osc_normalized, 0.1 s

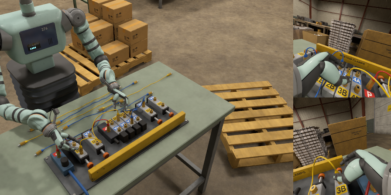R 633 -146 111, 47 71 -52, 85 -53 3, 18, tips 13 18 104, 13 62 105, 5 36 61. L 568 137 111, 55 -65 -52, -77 -64 -1, 18, tips 13 -18 104, 13 -61 105, 6 -36 63. Base. Camera 1430 -464 1036, -58 52 -63, 66 75 2

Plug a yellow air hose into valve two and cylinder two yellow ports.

[-0.049, -0.067, 0.069, -0.090, 0.015, 0.023, 0.52, 0.000, 0.000, 0.000, 0.000, 0.000, 0.000, 0.000, 0.000, 0.000, -0.070, 0.076, 0.082, 0.089, 0.038, -0.036, 0.53, 0.000, 0.000, 0.000, 0.000, 0.000, 0.000, 0.000, 0.000, 0.000, 0.000, 0.000, 0.000]
